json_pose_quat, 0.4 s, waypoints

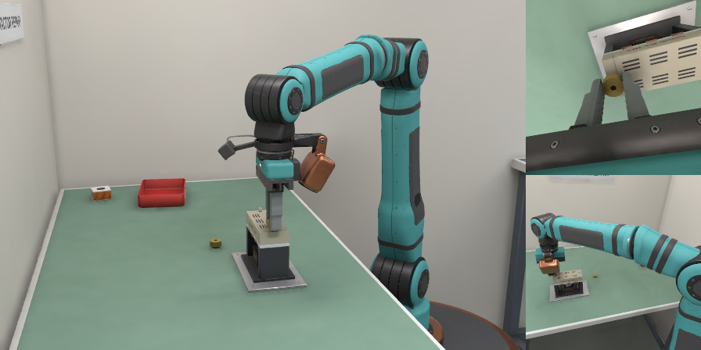R 482 458 983, 0 0 -100, 5 -100 0, 25. Camera 650 1530 1359, -13 -96 -26, -99 14 0
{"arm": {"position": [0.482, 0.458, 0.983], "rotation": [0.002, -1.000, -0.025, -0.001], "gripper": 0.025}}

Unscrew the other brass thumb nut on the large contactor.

{"arm": {"position": [0.482, 0.458, 0.987], "rotation": [0.002, -0.952, -0.307, 0.001], "gripper": 0.000}}
